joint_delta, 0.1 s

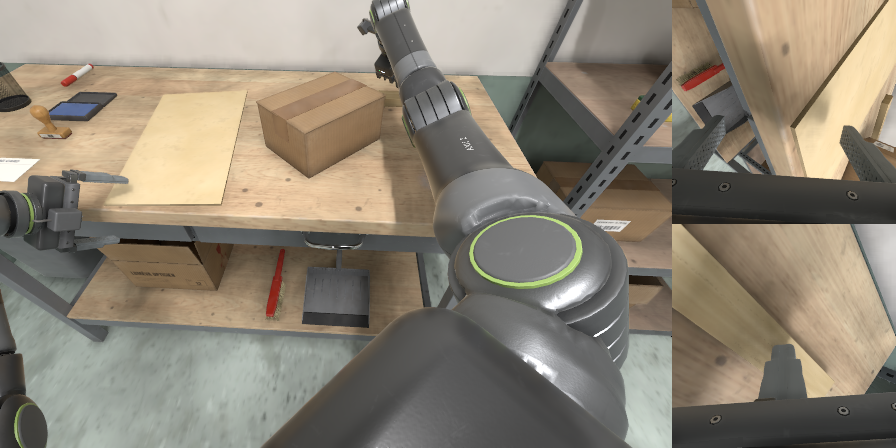R joints 62 54 35 8 -87 -40, 613 -727 955, 11 -51 -85, 10 -85 52, 0. L joints 54 2 65 49 -85 43, 700 -11 892, 24 -74 -63, 24 -58 77, 110. Torso joints 601. Camera 116 -55 1311, 50 -44 -75, -66 -75 0

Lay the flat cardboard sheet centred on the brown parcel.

R492488492456521511501 L502491475482533477500
